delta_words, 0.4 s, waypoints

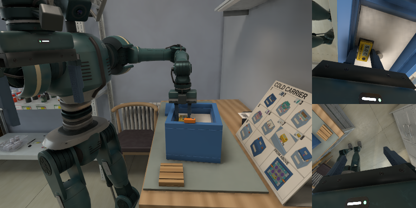R -191 95 316, 0 100 0, -49 0 -87, 110. L 100 309 749, 0 100 1, 98 0 -19, 38. Base. Camera 445, -2 31 95, 100 5 0

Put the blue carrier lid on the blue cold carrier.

R right 0 L up 39 away 1 B500500500
